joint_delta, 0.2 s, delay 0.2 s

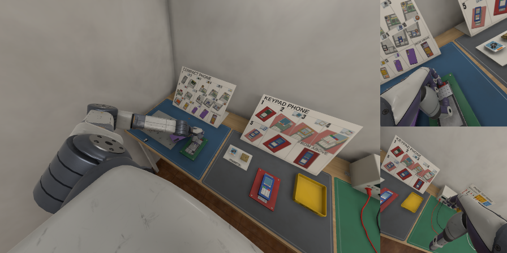R joints -9 77 45 125 -98 94 -155, 405 -425 1266, 0 0 -100, 100 0 0, 96, tips 15 -12 123, 21 106 124, 4 106 125, -13 107 122, -28 104 102. L joints 31 63 -67 105 28 -38 70, 488 280 865, -3 -23 -97, -100 -6 4, 21, tips 17 -21 107, 17 -72 107, 7 -43 69, -10 -42 60, -22 -40 55. Torso joints 833. Head 39 50. Camera 110 48 1540, 50 40 -77, 62 -78 0

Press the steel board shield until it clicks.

L502505501505506498497500t499500500i500500500m500500504r500500503l501501503
